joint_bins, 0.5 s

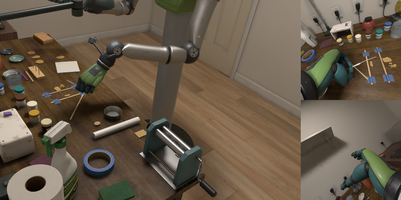R joints 5 25 -20 112 113 29 -22, 593 -197 311, 84 54 4, 48 -78 40, 96, tips 15 -12 123, 21 106 124, 4 106 125, -13 107 122, -28 104 102. L joints 30 20 -26 78 16 -59 52, 670 202 63, 13 -31 -94, -92 -38 0, 0, tips 18 -37 106, 19 -52 108, 6 -43 68, -9 -41 61, -21 -40 55. Camera 1124 1165 764, -54 -63 -57, -80 59 11

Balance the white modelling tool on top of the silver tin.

128 128 128 128 128 128 128 255 128 128 128 128 128 128 128 128 128 128 128 128 128 128 128 97 161 151 158 130 120 142 0 128 128 128 129 128 128 128 128 128 127 127 127 128 128 128
